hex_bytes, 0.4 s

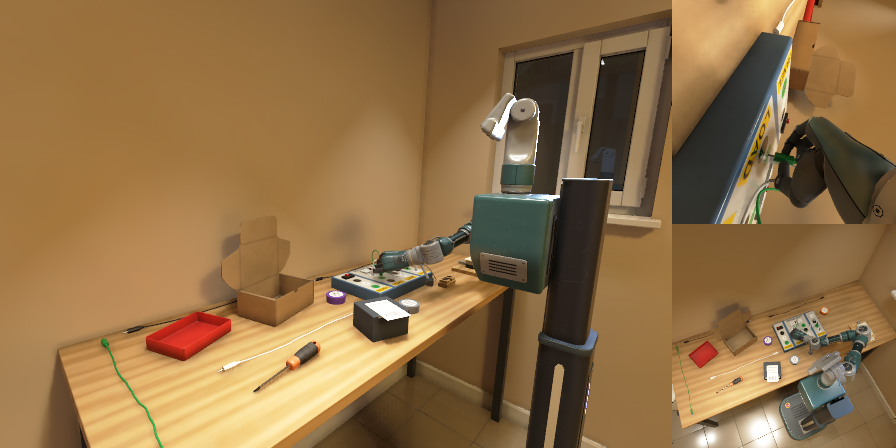R 175 385 1234, -44 49 75, -88 -7 -47, 1, tips 16 35 106, 19 56 109, 6 45 63, -10 43 55, -22 42 50. Base. Camera 453, 0 16 99, 100 -2 0

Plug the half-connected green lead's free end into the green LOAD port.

8287DA7DE800800800FFF7FD8087F3800800800800800800800800800800800800800800800
